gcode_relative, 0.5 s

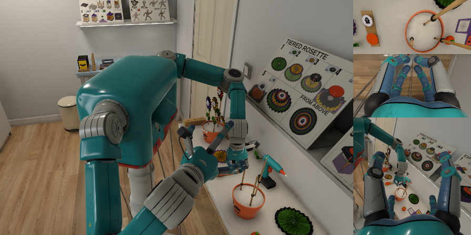R 351 -295 577, 25 96 -7, 89 -26 -37, 126, tips 0 -73 123, 72 0 123, 0 72 123, -72 0 123. L 426 29 225, 11 6 -99, 96 -26 9, 16, tips 0 15 123, 15 0 123, 0 -14 123, -15 0 123. Base. Camera 386 -785 953, -23 82 -52, 96 27 1

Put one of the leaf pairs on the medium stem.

T2 G91 G1 X0.0 Y0.0 Z0.0 A0.0 B0.0 C0.0 S126.1
T2 M100 (thumb) 0.0 56.3 1.0
T2 M100 (index) 74.5 0.0 -8.9
T2 M100 (middle) 0.0 -58.5 -0.1
T2 M100 (ring) -77.2 0.0 -10.8
